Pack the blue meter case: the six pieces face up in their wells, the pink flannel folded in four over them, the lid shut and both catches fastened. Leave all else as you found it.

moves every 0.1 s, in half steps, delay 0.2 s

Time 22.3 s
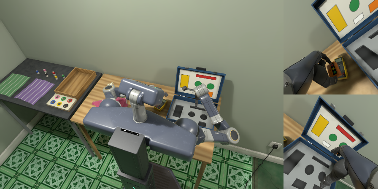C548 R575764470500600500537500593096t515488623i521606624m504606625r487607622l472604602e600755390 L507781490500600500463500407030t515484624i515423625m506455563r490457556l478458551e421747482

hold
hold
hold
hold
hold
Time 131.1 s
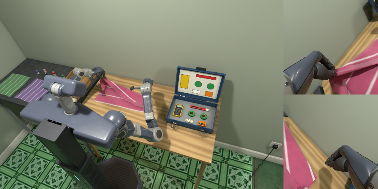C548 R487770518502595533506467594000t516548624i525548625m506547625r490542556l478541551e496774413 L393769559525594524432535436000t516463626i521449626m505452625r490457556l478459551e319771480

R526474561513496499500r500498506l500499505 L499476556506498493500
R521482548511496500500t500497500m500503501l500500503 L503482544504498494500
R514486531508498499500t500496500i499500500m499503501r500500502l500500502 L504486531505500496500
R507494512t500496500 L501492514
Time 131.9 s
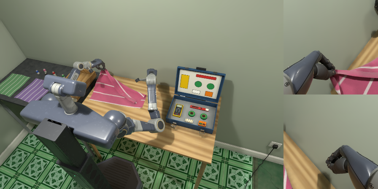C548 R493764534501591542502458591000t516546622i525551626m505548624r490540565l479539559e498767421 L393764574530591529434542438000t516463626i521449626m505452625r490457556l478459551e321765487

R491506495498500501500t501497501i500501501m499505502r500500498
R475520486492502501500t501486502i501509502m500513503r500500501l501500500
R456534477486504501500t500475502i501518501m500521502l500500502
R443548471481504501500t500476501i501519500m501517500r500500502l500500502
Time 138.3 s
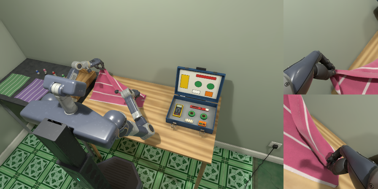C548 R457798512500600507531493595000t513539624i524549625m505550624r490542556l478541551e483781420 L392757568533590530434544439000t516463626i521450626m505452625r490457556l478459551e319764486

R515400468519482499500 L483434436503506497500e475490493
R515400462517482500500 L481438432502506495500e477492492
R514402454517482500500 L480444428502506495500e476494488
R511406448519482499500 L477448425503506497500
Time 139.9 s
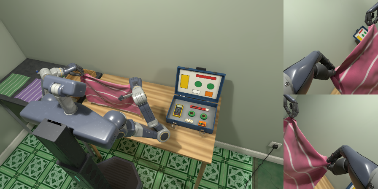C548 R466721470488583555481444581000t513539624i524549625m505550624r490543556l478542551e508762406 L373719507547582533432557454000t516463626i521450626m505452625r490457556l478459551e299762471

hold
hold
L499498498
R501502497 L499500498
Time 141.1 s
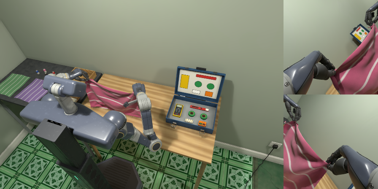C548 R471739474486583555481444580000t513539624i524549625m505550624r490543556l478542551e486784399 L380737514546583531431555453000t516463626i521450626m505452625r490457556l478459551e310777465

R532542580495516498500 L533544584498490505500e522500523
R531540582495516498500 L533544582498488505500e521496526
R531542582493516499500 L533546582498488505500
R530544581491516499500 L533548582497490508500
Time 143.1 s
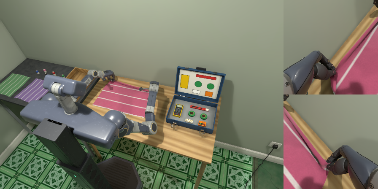C548 R496805537500598521502479598000t513539624i524549625m505550624r490543556l478542551e486776426 L406804578516598515429522433000t516463626i521450625m505452625r490457556l478459551e337767490

hold
L499498498
hold
Rt505527488i496488495m500491494r500500501 Lt502469486i498514494m499511493r500501501l500500501
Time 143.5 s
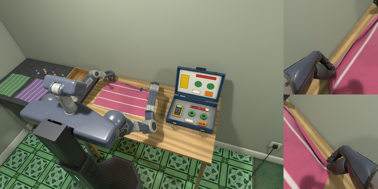C548 R496807538501598520502480598000t513539624i524549625m505550624r490543556l478542551e486776426 L406806579515598515429521433000t516463626i521450625m505452625r490457556l478459551e337768490

Rt503511495i499501499m501502498r500499502l501499503 Lt500486493i502499499m501498497r500502504l501502502
Rt502492500i500514501m501514501r500498505l501498507 Lt498505498i501486501m500484500r500502507l501502505
Rt501484500i498520500m500516501r500498508l500498505 Lt497514500i500480502m499481501r500502508l501502507
Rt501481501i498518499m500516501 Lt497518501i500483500m499482501
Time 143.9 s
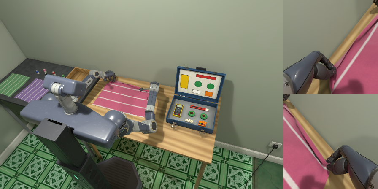C548 R497807538501598521502479598000t514541624i525551626m506553624r490542558l479541553e486776426 L406806579515598515429521433000t518461624i524452625m507448624r490458558l479460552e337768490

Rt500490501i499509500m500507501r500499505l500500502 Lt499510500i500490499m499492500r500501503l500500503
Rr500500502 Lt500503500m500498500r500500502
Rr500500501 Li500498500m500501500l500500501
Rt500501500l500500501
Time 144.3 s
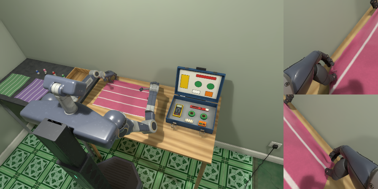C548 R497807538501598521502479598032t515524624i523570625m506570625r490540566l478539558e486776426 L406806579515598515429521433031t515476624i524431625m506430625r490460565l479461559e337768490

hold
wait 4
R500478500t500493500i500507500m500507500 L500472500t500507500i500493500m500493500
R500456500500502500500 L497448499498498501500
R496444484496508500500 L483444479495490504500i500495500
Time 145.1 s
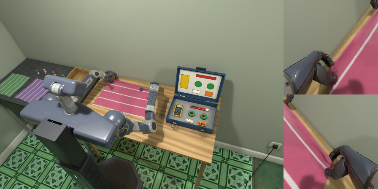C548 R497806538501598521502479598033t515523625i524571626m506571626r490540566l478539559e486775426 L406804579515598515429521433034t515477625i524429625m506429625r490460566l479461559e337767490

R490448463490512502500 L466456453490480506500
R483472440486518503500e506508483 L451480436488474507500e457518474
R477500427482524503500 L445502427487472510500
R476514424482524503500 L444514424485472510500
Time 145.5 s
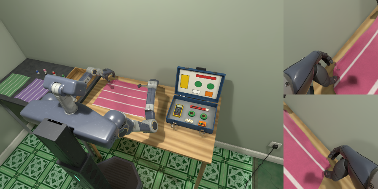C548 R495796531501599514511486598044t515518625i524577626m506576626r490540566l478539559e488775424 L399795571510599511438514423044t515483624i524424625m506423625r490460566l479461559e330768487

R478514429482522503500 L447514426485472510500
R484512444486518501500 L457510442488478509500
R489508461490512502500 L471508460491484506500
R494504479 L485506478495492504500
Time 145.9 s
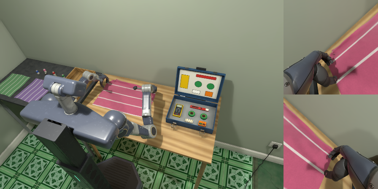C548 R490799516501600503528497596044t515518625i524577626m506577626r490540566l478539559e484781418 L388798556502600503454503411044t515483624i524424625m506423625r490460566l479461559e325775478

R497502493
hold
hold
hold
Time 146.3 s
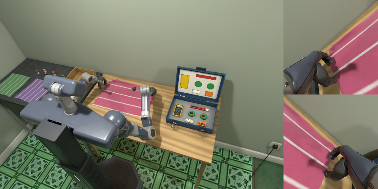C548 R489799513500600500530500595044t515518625i523577626m506577626r490540566l478539559e483782417 L386799553500600501457501410044t515483624i524424625m506423625r490460566l479461559e324777477

hold
hold
hold
R499500498
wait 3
R497518499500502500500 L499518498500498500500
R498536501 L499536498
R500538500500502500500 L499538498500498500500e500508489
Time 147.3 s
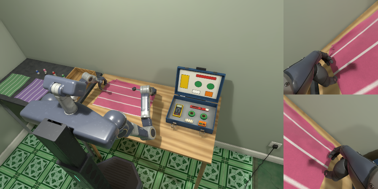C548 R489800513500600500530500595044t515518625i524577626m506577626r490540566l478539559e483782417 L386799554500600501457501410044t515483624i524424625m506423625r490460566l479461559e325777476

R499532498500502500500 L501532497500498500500
R499528498 L499528498
R499524496 L499524498
R499514498
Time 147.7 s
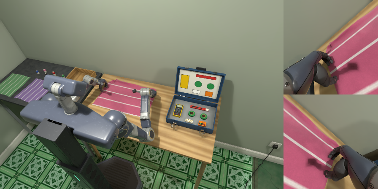C548 R489808513500600500531500595044t515518625i524577626m506577626r490540566l478539559e480784415 L386807553500600500458500409044t515483624i524424625m506423625r490460566l479461559e325779473

L500504496
hold
hold
R500510496t500506500i500495500m500496500 L500506500t501495500i500504500m500504500
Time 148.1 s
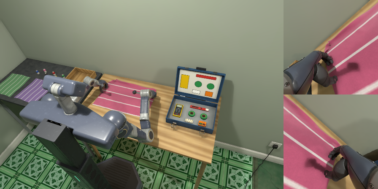C548 R489809514500600501531499595044t515517624i523577626m506576625r490540566l478539559e480784415 L386809553500600501459500409044t514483624i524424625m506423625r490460566l479461559e325780473

R500508496t500507500i500494500m500495500 L500508500i500505500m500505500
Ri500494500
Rt500506500i500494500m500495500 Lt500495500i500504500m500504500
Rt500505500i500494500m500495501 Li500504500m500504500
Rt500506499i500494499m500495500 Lt500495500i500504500m500504500
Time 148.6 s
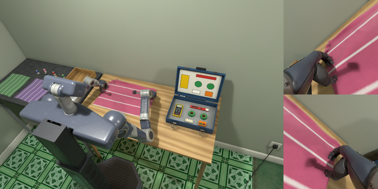C548 R489809513500600500531500595035t515521625i523571626m506571625r490540566l478539559e480784415 L386809553500600500459500409038t515481624i524428625m506428625r490460566l479461559e325779473

Rt500506500i500493500m500495500 Lt501494500i500505500m500504500
Rt500506500i500494500m500495500 Li500505500m500504500
Ri500495500m500495500 Lt501494500i500505500m500504500
Rt500507500i500494500m500495500 Lt501493499i500505500m500504500
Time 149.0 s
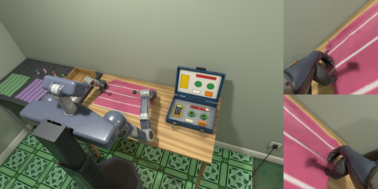C548 R489809513500600500531500595024t515525625i524563626m506565625r490540566l478539559e480784415 L386809553500600500459500409030t514478625i524433625m506433625r490460566l479461559e325779473

Ri500494500m500495500 Li500505500m500504500
Rt500508499i500494499m500495500 Lt501493499i500505500m500504500
Rt501508499i500493499m500495500 Lt500495500i500505500m500504500
Rt501503499i500494500m500495500 L500508496i500505500m500504500
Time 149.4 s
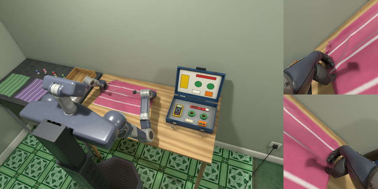C548 R489809513500600500531500595013t514529625i524556626m506558625r490540566l478539559e480784415 L386809554500600501459501409020t515473624i524439625m506438625r490460566l479461559e325779473

R499508498m500495500 Lt500496500i500505500m500504500
Ri500495499m500495500 Lt500495500i500506500m500504500
Rm500495500 Li500506500m500504500
Rm500495500 Lt501495500i500506499m500504500
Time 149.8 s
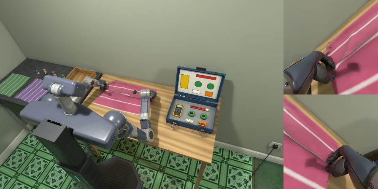C548 R489809514500600500531500595005t515532624i524550626m506552625r490540566l478539559e480784415 L386809554500600501459501409010t514469624i524445626m506443625r490460566l479461559e325780473

Rt501508499i498496499m500498499 Lt500494500i500505499m500504500
Rt502520494i496491496m499494496r500500498l501500498 Lt500493500m500505500
Rt503530489i495487494m499490493r500500497 Lt500498499m500505500
Rt504530487i495485493m499488492l501500497 Li499502499m500506499
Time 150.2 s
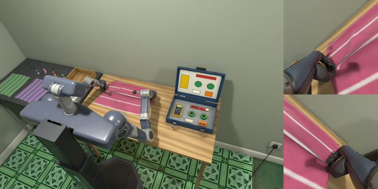C548 R489809513500600500531500595000t515533624i524548625m506548625r490540566l478539559e480784415 L386809553500600501459501409003t515466625i525451625m506447626r490460566l479461559e325780473

Rr500500497 Lt501484496i497506498m499505497r500500499l500500499
Rt504529487m501488493r500500497l500500498 Lt503473491i496510496m499509495r500500497l500500498
Rr500500497l500500498 Lt504464485i495514493m499512492l501500497
Rt504529487r500500497l500501498 Lr500500497
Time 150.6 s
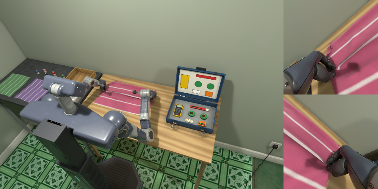C548 R489809513500600500531500595000t515535624i524548625m504548624r490540562l479540556e480784415 L386809553500600501458501409000t515466625i524453625m506449625r490460566l479461559e325780473

Rt504530487m498487493l500501498 Lr500500497l501499497
Rr500501497l500501498 Lr500500497
Rl500501498 Lr500500497l500500498
Lr500500497l500500498
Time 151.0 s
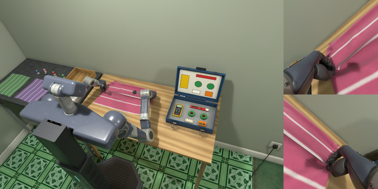C548 R489809513500600500531500595000t515535624i524548625m507548624r490540559l479541553e480784415 L386809553500600500458500409000t515463625i523452625m503451624r490460562l479461555e325780473

Rr499501499l500501499 L497506499l500500498
L497502499r500499498l500499498
Rr499501499 Lr499499498
Rr500501499 Ll500499499
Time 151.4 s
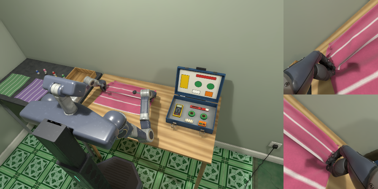C548 R489809513500600500531500595000t515535624i524548625m507548624r490542557l478542551e480784415 L386809553500600500458500409000t515463625i523452625m503451624r491460559l479460553e325780473

L499502498r500499499l500499499
hold
Rr500501500 Lr500499499
Lr499499499
Lr499499499
R498490494 L499486496
R499468492502500499500 L497464493502500499500
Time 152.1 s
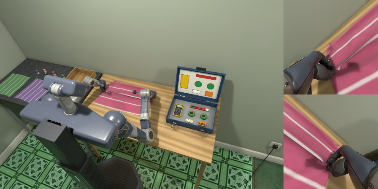C548 R489809513500600500531500595000t515535624i524548625m507548624r490543556l478542551e480784415 L386809553500600500459500409000t515463625i523452625m503452624r490458556l478459551e325780473

R497438486506498498500e516490502 L496438489504502499500t503475487r500499500
R493420477506498498500e521486504 L494420481506504498500t505483491m501503499
R490414470504498499500 L491412471506502498500t505485492
R488414466504498499500 L488414464503500497500
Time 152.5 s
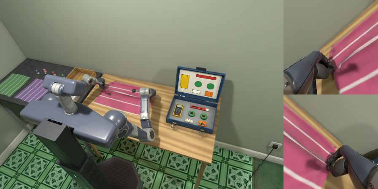C548 R488798511501600503530497595000t515535624i524547625m507548625r490543556l478542551e483783415 L385797551501600503457503410000t514448620i523454624m505459619r490457556l478459551e323778474

R484418461504500499500 L484418461504500499500e481480512
R482420455504500499500 L483422457504500499500i497510495
R480424450 L480426450
R480428444502500499500 L477430442502500499500t503490495i497507496m501498501r500499498l500499499
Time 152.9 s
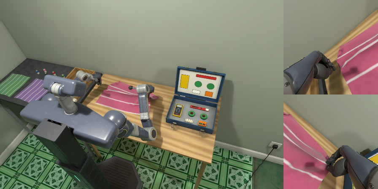C548 R485780503503600506530493595000t515535624i524547625m507548625r490543556l478542551e486781416 L382779543503600506457507410000t514448620i523454624m505460619r490457556l478459551e320775476

R476438434504500500500 L474438435504500499500t501499499i498501499m501495503l500499498
R471452428506500500500e509500490 L473450427505500496500t499508502i500498501m501492504r500499498e480500487
R469466422506500498500t504530487e503506481 L471466421505500496500t498511503i501498501m500491506r499500500l500500501e480508476
R471478423504500499500 L470480424504500499500r500501503l501501503
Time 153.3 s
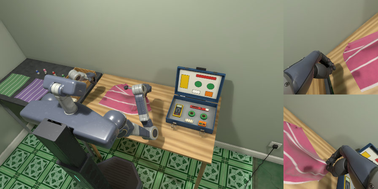C548 R480766489503599510530489595000t515535624i524547625m507548625r490543556l478542551e488780415 L377765529505599510458511410000t516447619i524452624m505460619r490456554l478458549e316773475

R477488436502500499500 L475488439502502499500t498510503i501498501r500502504l501502504
R482494455502500499500 L484494455502502499500t497510502m499490506r500502504
R490498476 L492498475500500500500i501498501m499490507l501501502
Li501498501
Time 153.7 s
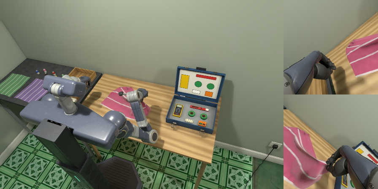C548 R474763476505599513530486594000t515535624i524547625m507548625r490543556l478542551e486782411 L372762516506599513457514411000t515449619i525452625m505460619r490458558l478459553e313777468

Lt496509502i502497501r500500501l500500501
Lt496509502m498489507l500500501
R499498498
Li502496501
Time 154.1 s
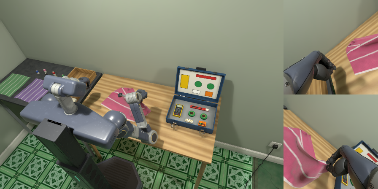C548 R474763475505599513530486595000t515535624i524547625m507548625r490543556l478542551e486782411 L371762515506599513457514411000t515450618i526453625m505462618r490459560l478460554e313777468

Lt495509502m498488508
Li502496501
Lt495509502m497488508
Li503495502
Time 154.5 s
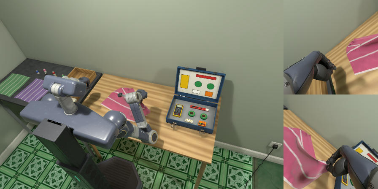C548 R474763475505599513530486595000t515535624i524547625m507548625r490543556l478542551e486782411 L371762515506599513457514411000t515451618i526453625m505462618r490458560l478460555e313777468

Lt494509501
hold
hold
Li499500500
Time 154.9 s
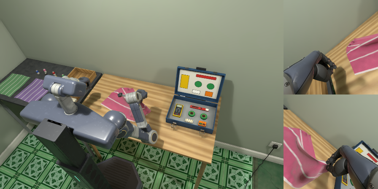C548 R474763475505599513530486595000t515535624i524547625m507548625r490543556l478542551e486782411 L371762515506599513458514411000t515454617i528448626m503455624r490458560l478460555e313777468

Lt498502502i498501500m500499500
Lt501509503i498500500m502499500r500501506l501501505
Lt502507503
Lt502504503i499500500
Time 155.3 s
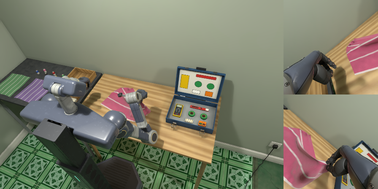C548 R474763475505599513530486595000t515535624i524547625m507548625r490543556l478542551e486782411 L371762515506599513458514411000t511461620i527448626m503450626r490459562l479460556e313777468

Li500496501m501495500l500500501
L510508504500502500500t501508502i500484501m501484500
L526522516498504501500t501516501i500477501m501478500
L545536525496508501500t501519501i500479500m501479500
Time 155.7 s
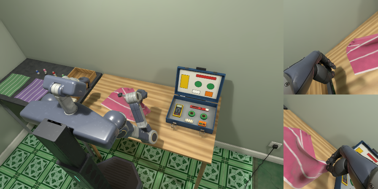C548 R474763475505599513530486595000t515535624i524547625m507548625r490543556l478542551e486782411 L372763516506599512457514411008t513467623i525445627m505443626r490459566l479461560e314777468

L559548535497510503500t501513500i499487499m501486499
L565554539495510504500i499492499
L565554539495510504500t501502500i499495499e523498519
L565554539496510501500i499497499e521494520
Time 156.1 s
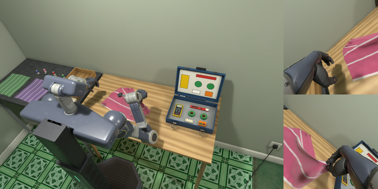C548 R474763475505599513530486595000t515535624i524547625m507548625r490543556l478542551e486782411 L384773523504600508451509413048t514485624i525424626m506422625r490459566l479461560e319779471

L566554540496510501500
L566554540497512503500
L566554540497512503500
L563552539496510501500
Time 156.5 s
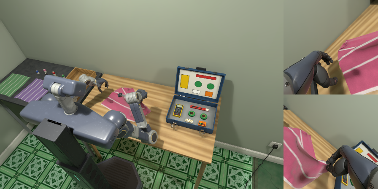C548 R474763475505599513530486595000t515535624i524547625m507548625r490543556l478542551e486782411 L398786532502600504444504418050t514486624i524421625m506421625r490459566l479461560e325777476

L562550537496510501500
L551542531498508501500
L537528522500506500500
L520514512
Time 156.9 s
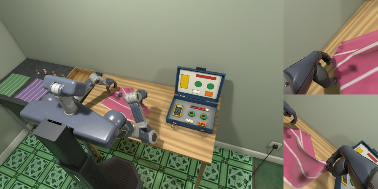C548 R474763475505599513530486595000t515535624i524547625m507548625r490543556l478542551e486782411 L411797541500600500438500422050t514486624i524421625m506421625r490459566l479461560e333774482

L508504503
hold
hold
L498518501t501498500i500501500m500502500
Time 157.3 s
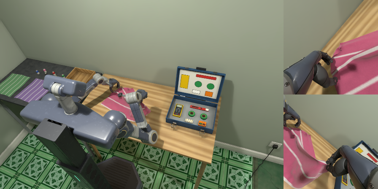C548 R474763475505599513530486595000t515535624i524547625m507548625r490543556l478542551e486782411 L414799542500600500436500423050t514486624i524421625m506421625r490459566l479461560e335774483

L498536501t501496500
L497538499t501491500i500504500m500504500r500500498l500500498
L497530499t500498500i500501500m500501500r500501500l501500500e495506493
L499526498t500502500i500501500
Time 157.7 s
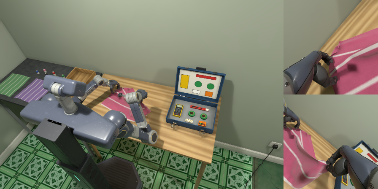C548 R474763475505599513530486595000t515535624i524547625m507548625r490543556l478542551e486782411 L414805543500600500437500423044t515482624i524422625m506423625r490459566l478461559e335776481

L499522498r500500501l500500501
L499514498
hold
Lm501499500
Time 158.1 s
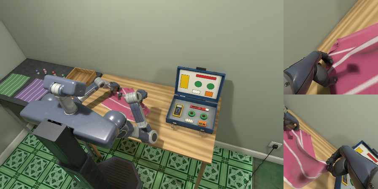C548 R474763475505599513530486595000t515535624i524547625m507548625r490543556l478542551e486782411 L414809543500600501437501423045t515483624i524423625m506424625r490460566l479461560e334777480

Li500499500m501498500
Lt500496500i500504500m500503500
Lm500504500
Lt500495500i500505500
Li500505500m500504500
Lt500496500m500504500
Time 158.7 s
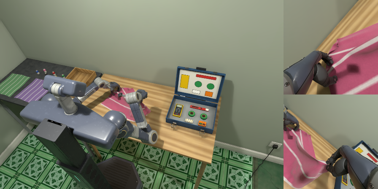C548 R474763475505599513530486595000t515535624i524547625m507548625r490543556l478542551e486782411 L414809543500600501437501423040t515481624i524426625m506426625r490460566l478461560e334777480

Li500505500m500504500
Lt500496500i500505500m500504500
Lt500496500i500505500m500504500
Lt500496500i500505500m500504500
